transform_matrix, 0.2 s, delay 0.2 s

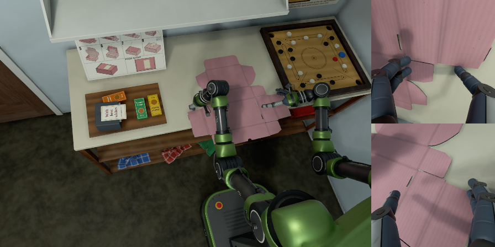R 611 -185 793, 49 41 -77, 51 -85 -13, 126, tips 0 -74 146, 12 73 147, -12 73 147. L 643 194 788, 13 -22 -97, 2 98 -22, 82, tips 0 50 145, 12 -49 146, -12 -49 146. Base. Camera 166 510 1900, 34 -17 -93, -24 -97 9
right matrix: 0.707 0.506 0.494 0.611 0.323 -0.852 0.412 -0.185 0.629 -0.132 -0.766 0.793; gripper: 0.126; thumb: 0.000 -0.074 0.146; index: 0.012 0.073 0.147; middle: -0.012 0.073 0.147
left matrix: -0.992 0.020 0.127 0.643 -0.009 0.975 -0.221 0.194 -0.129 -0.220 -0.967 0.788; gripper: 0.082; thumb: 0.000 0.050 0.145; index: 0.012 -0.049 0.146; middle: -0.012 -0.049 0.146
base: 0.000 0.000 0.000

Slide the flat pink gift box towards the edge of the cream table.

right matrix: 0.701 0.507 0.501 0.614 0.318 -0.851 0.417 -0.183 0.638 -0.133 -0.759 0.807; thumb: 0.000 -0.075 0.146; index: 0.012 0.074 0.147; middle: -0.012 0.072 0.147
left matrix: -0.988 0.052 0.148 0.658 0.006 0.955 -0.297 0.195 -0.157 -0.293 -0.943 0.806; gripper: 0.083
